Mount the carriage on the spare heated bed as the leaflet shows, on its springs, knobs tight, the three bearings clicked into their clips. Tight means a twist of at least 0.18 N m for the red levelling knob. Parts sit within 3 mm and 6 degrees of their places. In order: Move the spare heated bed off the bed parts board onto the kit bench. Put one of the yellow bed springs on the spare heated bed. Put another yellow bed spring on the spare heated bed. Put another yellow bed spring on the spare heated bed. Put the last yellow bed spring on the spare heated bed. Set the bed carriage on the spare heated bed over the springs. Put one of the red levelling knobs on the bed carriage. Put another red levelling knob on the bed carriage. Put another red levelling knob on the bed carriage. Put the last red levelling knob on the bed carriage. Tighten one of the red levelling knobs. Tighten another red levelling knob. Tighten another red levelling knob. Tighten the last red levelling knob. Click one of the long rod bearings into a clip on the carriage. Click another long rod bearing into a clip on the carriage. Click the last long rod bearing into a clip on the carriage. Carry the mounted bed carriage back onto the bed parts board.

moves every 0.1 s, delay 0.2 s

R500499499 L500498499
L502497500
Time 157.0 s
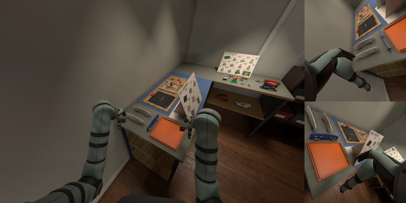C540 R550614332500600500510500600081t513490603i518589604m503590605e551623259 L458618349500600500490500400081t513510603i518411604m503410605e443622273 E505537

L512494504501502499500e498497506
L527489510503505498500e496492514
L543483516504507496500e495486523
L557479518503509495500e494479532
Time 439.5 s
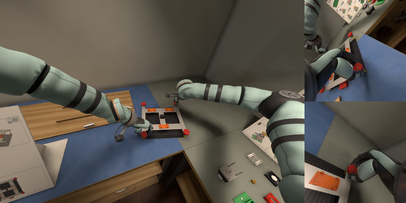C542 R546609370500600501522500598023t511522604i520556605m506557605e599547302 L498609314500600500405500470022t514477604i520442605m505442605e438510278 E488530

R499497499500510500500 L500498498500509500500
R499497499500510500500 L500498498500509500500t495473488
R499498498499510500500 L499498498500509500500
R499498498499510499500 L499498498500509500500
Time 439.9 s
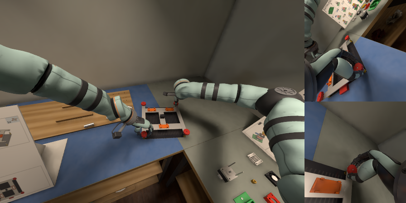C542 R546609370499600501535499594023t511521604i520556605m506557605e597546303 L498609314500600500402500482022t514477604i520442605m505442605e439511279 E488530

R499497498500510499500 L499498498500509500500
R499497499500510500500t512531487 L500498498500509500500
R499498499500510500500 L500498498500510500500
R499498499500510500500 L500498498500510500500
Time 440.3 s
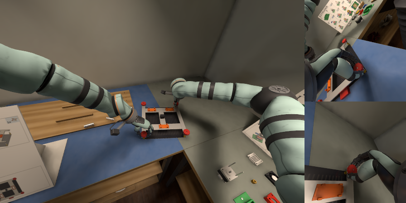C542 R546609370500600500548499588023t511521604i520556605m506557605e593546305 L498609314500600500400500495023t514478604i520443605m505442605e439512279 E488530

R499498498500510500500 L499498498500509500500
R499498498500510500500t513531486i497484495 L499498498500509500500
hold
hold
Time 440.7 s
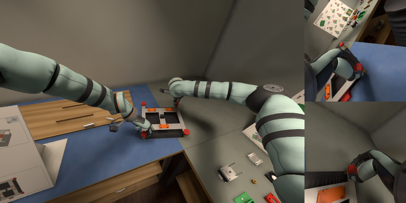C542 R546609370500600501560500580023t511521604i520556605m506557605e590546306 L498609314500600500400500508023t514478604i520443605m505443605e441513280 E488530

hold
Rt508517495i498491497m499493497 Lt496485496i499508498m500507498
Rt499500500i500499500m500499500 Lt500499500i500500501m500501500
Rt500499500i500501500m500501500 Lt500501500i500499500m500499500
Rt501499500i500502500m500501500 Lt499501500i500498500m500498500
Rt502499500i500502500m500502500 Lt499501499i500498499m500498499
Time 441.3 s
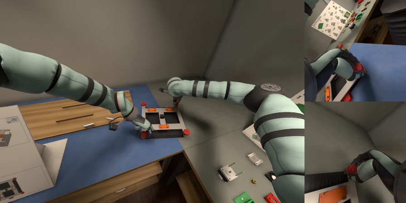C542 R546609370500600501563500577025t510520604i520557605m506558605e589545306 L498609314500600500401500512024t515479604i520442605m505442605e441513280 E488530

Rt502498500i500503500m500502500 Lt499502500i500497500m500497500
R499498499t503491500i500508500m500509500 Lt499509500i500492500m500492500
Ri500508500 Lt498509500
Rt502494500m500505500 Lt499506500m501495500
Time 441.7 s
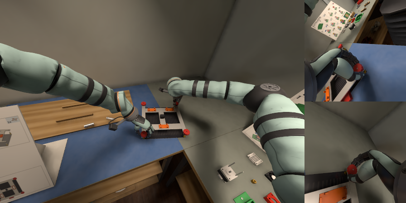C542 R546609370500600500564500577029t510518604i520560606m506560605e589545307 L498609314500600500401500513029t515481604i520440605m505440605e441513280 E488530

Rt501498500 Lt499502500
hold
hold
hold
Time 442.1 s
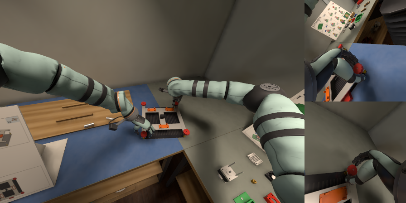C542 R546609370500600500564500577044t513511604i520567606m506567605e589545307 L498609314500600500401500513043t513489604i520433605m506433605e441513280 E488530

hold
L500499499
Le509500501
Le515496499
Rt500502501i500499500m499499500 Lt500499500e517495498
R500498498500497500500t500506500i500497500m499497500 L499499499500497500500t500495500i500502500m500502500
R500498498500490500500t500501500i500499500m500499500 L498498500500490500500t500498500i500501500m500501500
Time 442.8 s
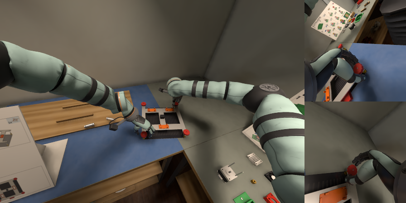C542 R546609370500600500564500577044t513511604i520567606m506567605e589546307 L498609314500600500401500513043t513489604i520433605m506433605e444512280 E488530

R500499498500474500500i500499500 L498498500501474500500t500496500i500502500m500502500e486497498
R500498498500459500500t500499500 L500498499501459500500t500501500i501500500m499500500
R500497498500452500500 L500498498500452499500i501500500
R500498498500451501500 L499498498500451500500i500499500
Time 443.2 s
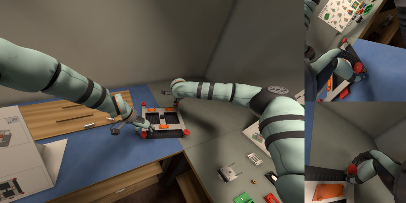C542 R546609370500600500540500592041t513513604i520566606m506566605e594546305 L498609315500600500401500485039t513486604i520434605m506434605e444510279 E488530

R500498499500451501500 L499499498500451501500
R500498499500451501500 L499499499500451500500i499500500m501500500
R501498500500451501500 L499498499501451500500
R501498500501452501500 L500498498501451500500e535497504
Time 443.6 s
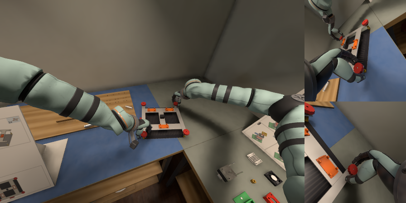C542 R546609370501600499467501595041t513513605i520566606m506566605e605548298 L498609315500600499438499422040t513487604i520434605m505434605e432513279 E488530

R500497499501459502500 L501498498501451500500
R500498499500469502500 L501498499501451501500
R499498499500482501500 L500498499501451501500e554494494
L500498499501452501500e546501495
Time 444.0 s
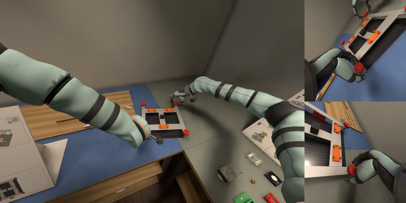C542 R547609370500600500417500555041t513513605i520566606m506566605e606553297 L498609315501600499507499400040t513487604i520434605m506434605e443514281 E488530

L500498499501459500500e525512502
L501498498501468500500e509520508
L500499498500482501500
hold
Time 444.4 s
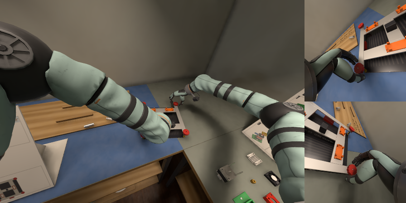C542 R546609370499600500411499546041t513513605i520566606m506566605e604556299 L497609315501600500567500426040t513487604i520434605m506434605e460514280 E488530

hold
hold
hold
R500499498t500503500i500496500m500497500 L500499499t500497500i500503500m500503500
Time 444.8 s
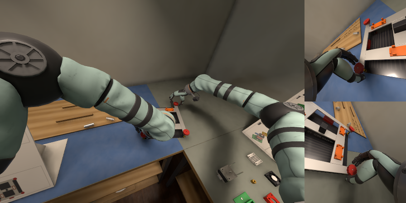C542 R546609370499600500411499546041t513513605i520566606m506566605e604555298 L498609314500600500574500433040t513487604i520434605m506434605e462517280 E488530

R501499498t500508500i500494500m500491500 L500500500t500492500i500508500m500508500
Rt500507500m500494500 Lt500498500i500501500m500501500
Ri500494500m500494500 Lt500493499i500503499m500503499
Rt500504500i500494500m500499500 Lt500497500i500504500m500504500
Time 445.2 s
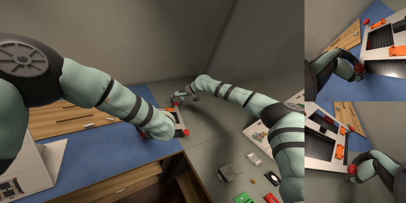C542 R547609370499600500411499546032t513517605i520562606m506561606e605555298 L498609315499600500574500433032t513483604i520439605m506438605e462517281 E488530

Rt500499500i500498500m500498500 Lt500496500i500504500
R500496499t501506499i499496499m499496499 L500496499t500502500i500504500
R500495499t501513497i499494498m499492497 L500495499t500497500i500501500m500501500
R499492499t502518495i499491497m499491496 L500493498t500490498i500504499m499503498
